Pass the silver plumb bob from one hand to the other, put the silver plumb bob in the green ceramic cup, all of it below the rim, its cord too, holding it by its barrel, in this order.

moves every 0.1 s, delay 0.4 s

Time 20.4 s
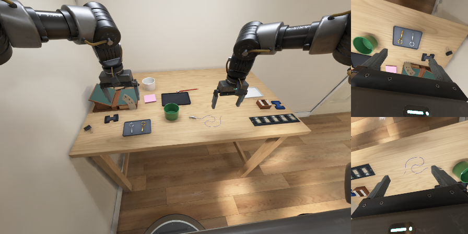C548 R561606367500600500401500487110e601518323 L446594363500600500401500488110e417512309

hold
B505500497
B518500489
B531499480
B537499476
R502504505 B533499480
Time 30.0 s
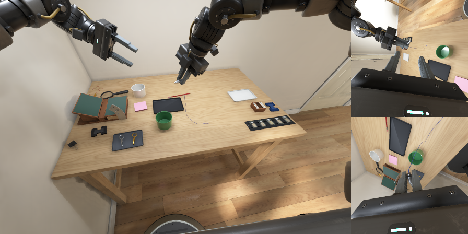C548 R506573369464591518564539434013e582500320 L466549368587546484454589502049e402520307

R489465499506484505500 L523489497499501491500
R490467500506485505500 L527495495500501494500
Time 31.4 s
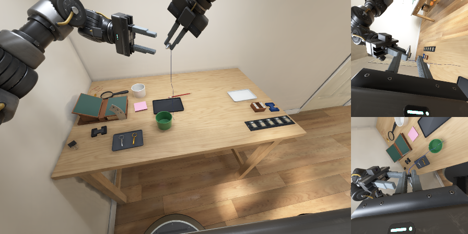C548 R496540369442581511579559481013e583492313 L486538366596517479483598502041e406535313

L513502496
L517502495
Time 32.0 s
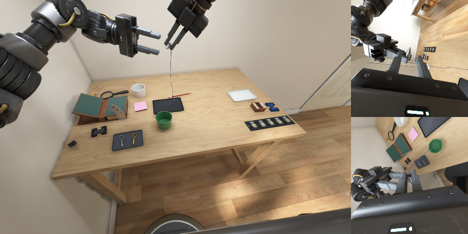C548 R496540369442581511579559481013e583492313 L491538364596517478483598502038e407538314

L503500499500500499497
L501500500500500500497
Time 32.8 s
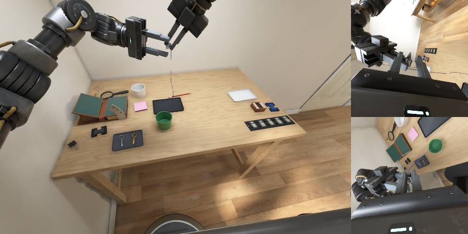C548 R496540369442581511579559481013e582492313 L497539363596517478483599501021e409541315

hold
R500500500501500500529 L500500500
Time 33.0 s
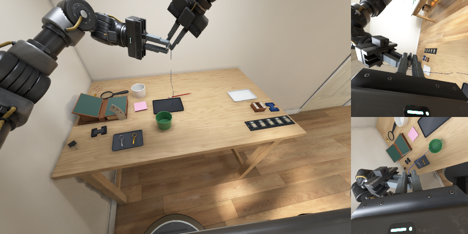C548 R496540369442581511579559481013e582492313 L497539363596517478483599501013e409541315

hold
hold
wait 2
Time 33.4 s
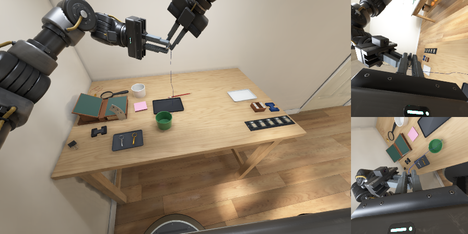C548 R496540369442581511579559481013e582492313 L497539363596517478483599501013e409541315

hold
R501498499
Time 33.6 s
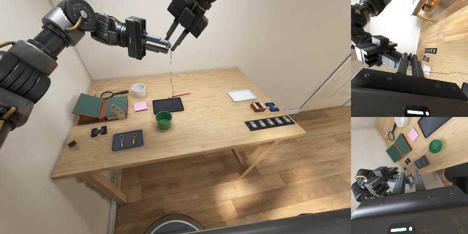C548 R496540369442581512579559481030e583492313 L497539363596517478483599501013e409541315

R503495499
R507490498500500500503
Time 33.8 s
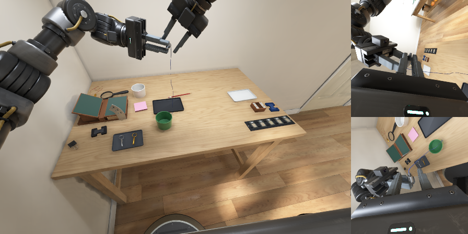C548 R496540369442581512579559482042e583492313 L497539363596517478483599501013e409541315

R512484497
R517477496500500500512e507488487 L500497500
R521470495e507485483 L500495499
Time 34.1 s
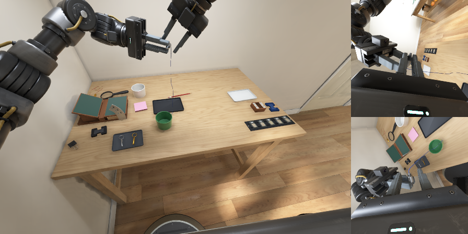C548 R496540369442581512579559482042e583491313 L497539363596517478483599501013e409541315

R523467495500500500513e507485483 L498492498
R524467495 L496490498
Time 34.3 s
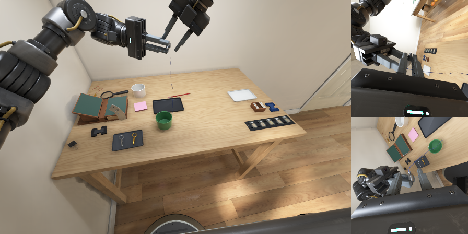C548 R497538369442581512579559481042e584491312 L497539363596517478483599501013e409541315

R521470495500499500510 L494490498
R517475496 L492491498
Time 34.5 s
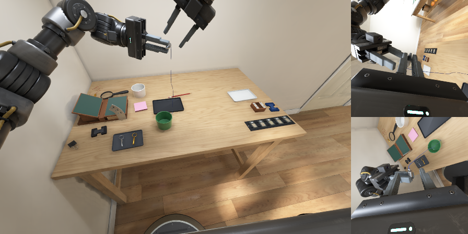C548 R502532368442581512579559481054e586486308 L497538363596517478483599501013e409540315

R512482497499500500503 L490490497
R507489498 L490490497501500500500
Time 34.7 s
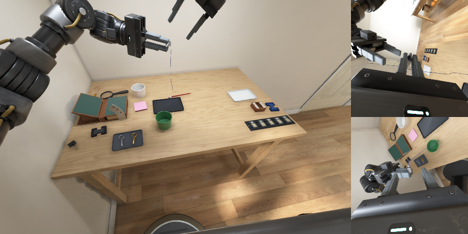C548 R506526367442581512579559482067e587485306 L496537363596517478483599501013e409539315

R504494499 L490490497
L490490497
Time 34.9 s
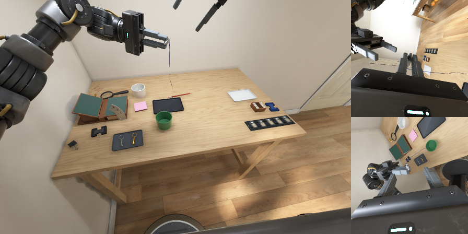C547 R510520366442581512578559482077e588482303 L495535362596517478483599501013e408538314

L490491497
L491493497
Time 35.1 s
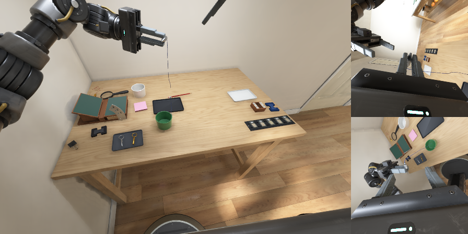C548 R514515366442580511578559481080e588480300 L493532362596517478483599501013e406536313

L492496497
L493498498
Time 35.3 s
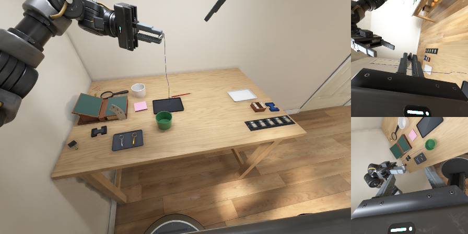C548 R514514366442581511578559481080e588480300 L491531361596517479483599502013e406535313

R500500500 L495499498
L498500499
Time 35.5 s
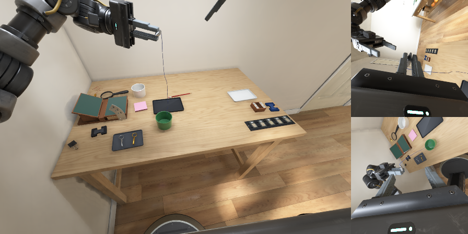C548 R515514366442581511578559481080e588480300 L488528360596517479483599502013e404534312

hold
L500500500
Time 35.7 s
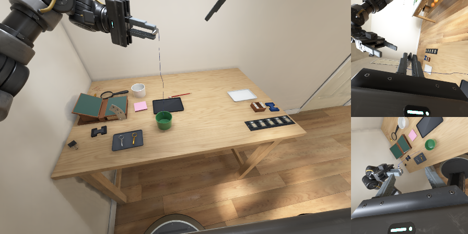C548 R515514366442581511578559481080e588480300 L487528360596517479483599502013e403533312

hold
hold
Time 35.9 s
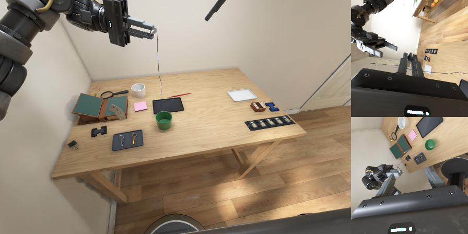C548 R515514366442581511579559481080e588480300 L486528360596517478483599502013e402533311

hold
hold
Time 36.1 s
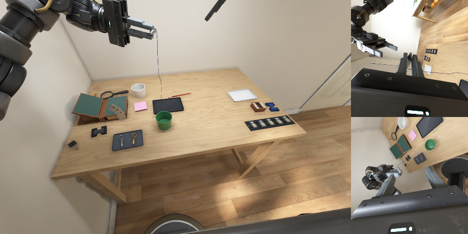C548 R515514366442581511579559481080e588480300 L486528359596517478483599502013e402534311

L500500500
L500502500
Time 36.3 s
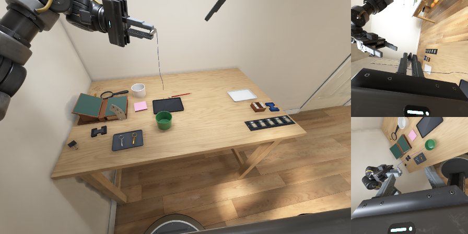C548 R515514366442581511578559481080e588480300 L486528359596517478483599502013e402533311

L500505500501500502500
L500512500502500505500
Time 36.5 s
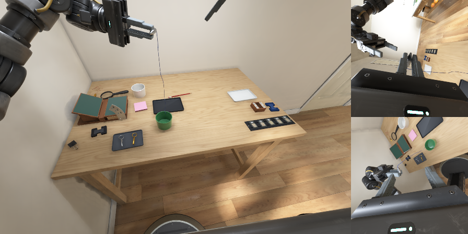C548 R515514366442581511579559481080e588480300 L486528360596517478483599502013e402533311

L501520499502500509500
L501530499503500513500
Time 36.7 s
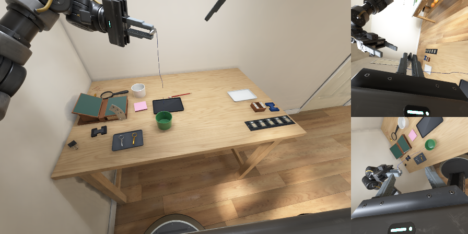C548 R515514366442581511578559481080e588480300 L486528360596517478483599502013e402534311

L501538499504500516500
L501543500505500518500
